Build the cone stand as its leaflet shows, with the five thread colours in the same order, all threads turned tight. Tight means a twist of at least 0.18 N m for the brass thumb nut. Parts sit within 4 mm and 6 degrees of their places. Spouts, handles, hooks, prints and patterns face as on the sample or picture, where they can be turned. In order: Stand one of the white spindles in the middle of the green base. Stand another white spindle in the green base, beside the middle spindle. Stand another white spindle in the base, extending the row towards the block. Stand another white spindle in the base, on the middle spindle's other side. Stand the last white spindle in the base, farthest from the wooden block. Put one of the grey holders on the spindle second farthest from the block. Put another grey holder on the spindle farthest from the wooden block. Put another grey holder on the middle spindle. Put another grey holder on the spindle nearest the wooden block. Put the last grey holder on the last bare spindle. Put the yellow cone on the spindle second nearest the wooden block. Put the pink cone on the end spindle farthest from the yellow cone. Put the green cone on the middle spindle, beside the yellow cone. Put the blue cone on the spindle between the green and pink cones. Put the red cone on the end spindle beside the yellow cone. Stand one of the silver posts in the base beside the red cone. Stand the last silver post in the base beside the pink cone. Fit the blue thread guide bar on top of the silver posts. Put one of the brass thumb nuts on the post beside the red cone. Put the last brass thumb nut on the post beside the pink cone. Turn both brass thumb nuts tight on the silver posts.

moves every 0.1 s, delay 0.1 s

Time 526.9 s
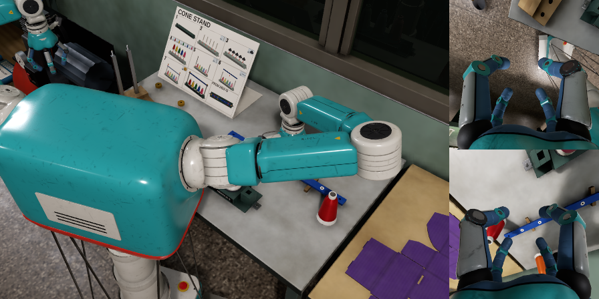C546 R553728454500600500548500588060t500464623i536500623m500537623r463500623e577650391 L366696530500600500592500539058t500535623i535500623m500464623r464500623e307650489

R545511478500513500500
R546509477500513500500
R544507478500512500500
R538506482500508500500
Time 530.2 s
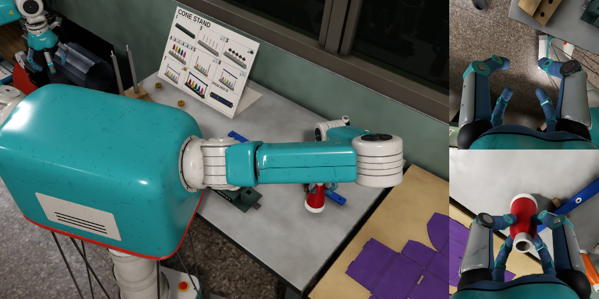C546 R568744452500600500564500577032t500477622i522500623m500522622r475500622e578653391 L366696530500600500592500539058t500535623i535500623m500464623r464500623e307650489

R460483531500495500500e505510529
R461482532501495500500e503511534
R460482532500495500500
R460483531500494500500
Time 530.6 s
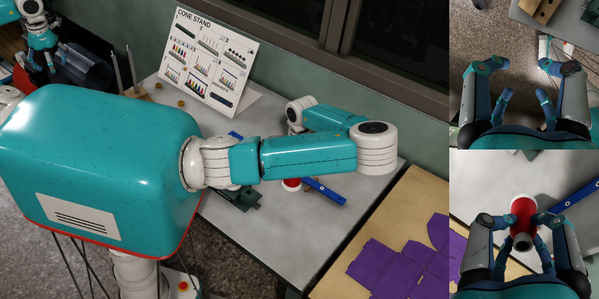C546 R550737466500600500558500582032t500477622i522500623m500522622r475500622e579658405 L366696530500600500592500539058t500535623i535500623m500464623r464500623e307651489

R460483531500494500500
R460482531500495501500
R460482531500495501500
R460483531501495500500
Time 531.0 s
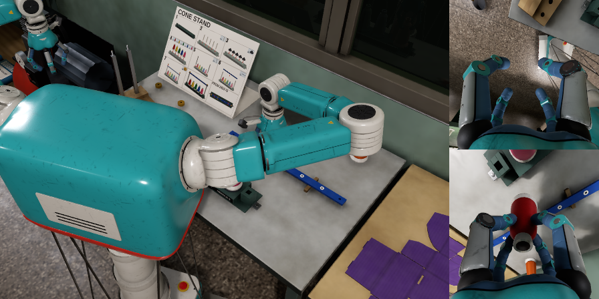C546 R532730480499600500551501586032t500477622i522500623m500522622r475500622e577662425 L366696530500600500592500539058t500535623i535500623m500464623r464500623e307650489

R460483530501494500500
R460482530500494500500
R459482529500495500500e475497546
R458482529500495500500
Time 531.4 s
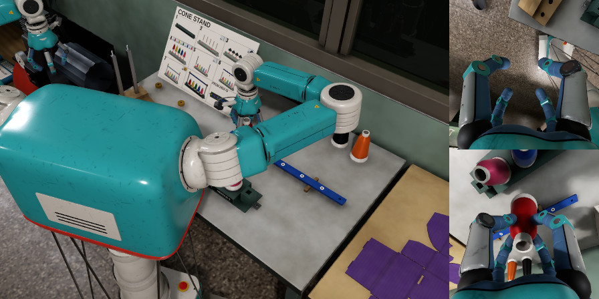C546 R514723493500600500543500590032t500477622i522500623m500522622r475500622e568663445 L366696530500600500592500539058t500535623i535500623m500464623r464500623e307650489

R458482528501494500500
R458482528501494500500
R458483527500495500500
R457484526500495500500
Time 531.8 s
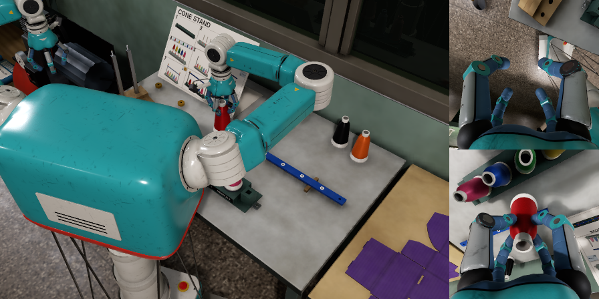C546 R496716506500600500536500593032t500477622i522500623m500522622r475500622e553661462 L366696530500600500592500539058t500535623i535500623m500464623r464500623e307650489

R455485526501494500500
R454487524501494500500
R453490522500495500500
R452497519500495500500
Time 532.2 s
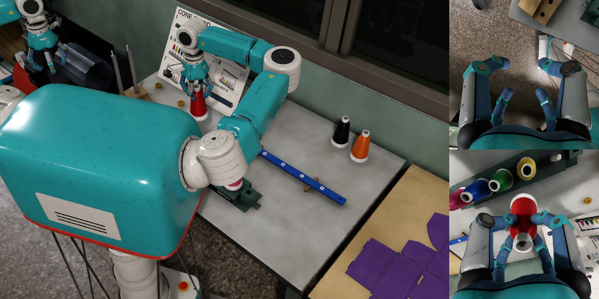C546 R475710517500600500528500596032t500477622i522500623m500522622r475500622e534659474 L366696530500600500592500539058t500535623i535500623m500464623r464500623e307650489

R451505515501495500500
R453516509501496500500
R458524504501496500500
R469527500
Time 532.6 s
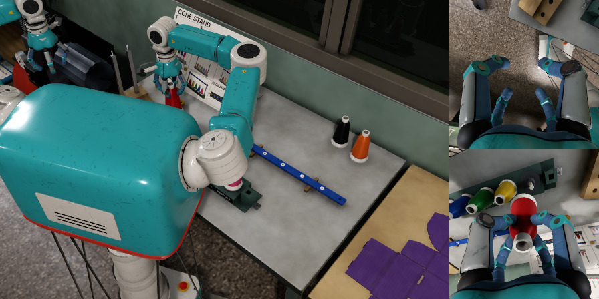C546 R455717521500600500521500598032t500477622i522500623m500522622r475500622e514663481 L366696530500600500592500539058t500535623i535500623m500464623r464500623e307650489

R481525497
R491515497
hold
hold
